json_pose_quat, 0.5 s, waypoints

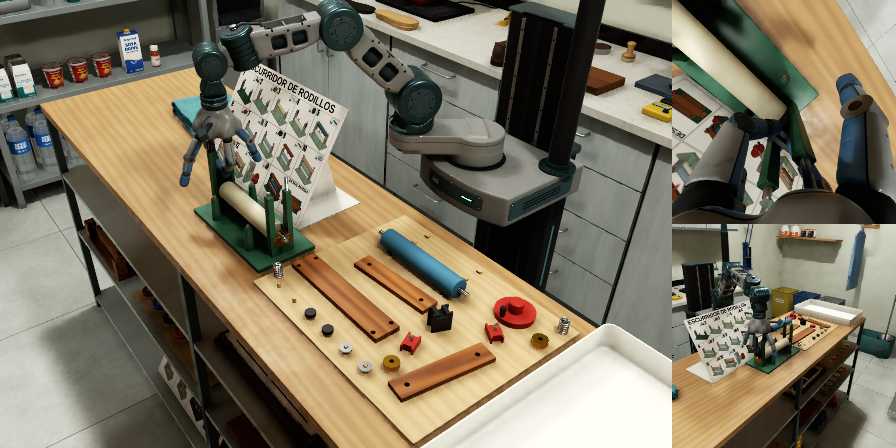R 634 -267 111, 0 0 -100, 1 -100 0, 15, tips 0 -17 156, 96 0 156, 0 17 156, -96 0 156. Base. Camera 1209 986 875, -48 -67 -56, -81 59 0
{"arm": {"position": [0.634, -0.267, 0.111], "rotation": [0.000, 1.000, 0.007, 0.001], "gripper": 0.015, "thumb": [0.000, -0.017, 0.156], "index": [0.096, 0.000, 0.156], "middle": [0.000, 0.017, 0.156], "ring": [-0.096, 0.000, 0.156]}, "base": [0.000, 0.000, 0.000]}

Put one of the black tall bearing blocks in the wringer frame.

{"arm": {"position": [0.633, -0.267, 0.111], "gripper": 0.030, "thumb": [0.000, -0.026, 0.157], "index": [0.104, 0.000, 0.153], "middle": [0.000, 0.027, 0.157], "ring": [-0.103, 0.000, 0.153]}}
